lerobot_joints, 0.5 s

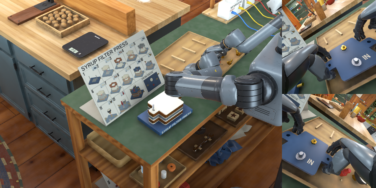R joints 34 99 -76 125 18 -27 92, 498 -342 34, 0 14 -99, 100 -5 0, 49, tips 17 14 124, 26 79 125, 6 79 125, -13 40 66. L joints 74 19 -96 98 30 -70 113, 507 -184 35, -1 -14 -99, -100 7 0, 48, tips 17 -15 123, 26 -79 124, 6 -79 124, -13 -40 67. Torso joints 708. Base. Camera -220 1238 1294, 46 -61 -65, -81 -58 -3
{"right_j1.pos": 33.7, "right_j2.pos": 98.6, "right_j3.pos": -76.0, "right_j4.pos": 124.7, "right_j5.pos": 17.5, "right_j6.pos": -27.1, "right_j7.pos": 92.1, "right_grip.pos": 51, "right_thumb_x.pos": 17.1, "right_thumb_y.pos": 13.9, "right_thumb_z.pos": 123.5, "right_index_x.pos": 26.5, "right_index_y.pos": 79.0, "right_index_z.pos": 124.7, "right_middle_x.pos": 5.6, "right_middle_y.pos": 79.2, "right_middle_z.pos": 124.6, "right_ring_x.pos": -13.1, "right_ring_y.pos": 39.9, "right_ring_z.pos": 66.3, "left_j1.pos": 74.4, "left_j2.pos": 18.5, "left_j3.pos": -96.0, "left_j4.pos": 97.9, "left_j5.pos": 30.0, "left_j6.pos": -69.5, "left_j7.pos": 112.8, "left_grip.pos": 49, "left_thumb_x.pos": 16.5, "left_thumb_y.pos": -14.8, "left_thumb_z.pos": 123.3, "left_index_x.pos": 26.5, "left_index_y.pos": -79.0, "left_index_z.pos": 124.2, "left_middle_x.pos": 5.6, "left_middle_y.pos": -78.7, "left_middle_z.pos": 124.4, "left_ring_x.pos": -13.1, "left_ring_y.pos": -40.2, "left_ring_z.pos": 66.9, "t1.pos": 707.8, "forward.pos": 0.0, "left.pos": 0.0, "turn_left.pos": 0.0}

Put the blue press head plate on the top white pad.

{"right_j1.pos": 33.3, "right_j2.pos": 98.3, "right_j3.pos": -75.9, "right_j4.pos": 124.4, "right_j5.pos": 16.8, "right_j6.pos": -27.0, "right_j7.pos": 92.5, "right_grip.pos": 43, "right_thumb_x.pos": 17.0, "right_thumb_y.pos": 19.9, "right_thumb_z.pos": 123.5, "right_index_x.pos": 26.0, "right_index_y.pos": 73.4, "right_index_z.pos": 124.7, "right_middle_x.pos": 5.6, "right_middle_y.pos": 73.2, "right_middle_z.pos": 124.6, "right_ring_x.pos": -13.0, "right_ring_y.pos": 40.2, "right_ring_z.pos": 66.2, "left_j1.pos": 74.1, "left_j2.pos": 18.3, "left_j3.pos": -96.2, "left_j4.pos": 97.6, "left_j5.pos": 29.6, "left_j6.pos": -69.3, "left_j7.pos": 112.9, "left_grip.pos": 42, "left_thumb_x.pos": 16.5, "left_thumb_y.pos": -21.3, "left_thumb_z.pos": 123.3, "left_index_x.pos": 26.0, "left_index_y.pos": -74.0, "left_index_z.pos": 124.2, "left_middle_x.pos": 5.6, "left_middle_y.pos": -73.7, "left_middle_z.pos": 124.4, "left_ring_x.pos": -13.1, "left_ring_y.pos": -40.2, "left_ring_z.pos": 66.4, "t1.pos": 707.8, "forward.pos": 0.0, "left.pos": 0.0, "turn_left.pos": 0.0}
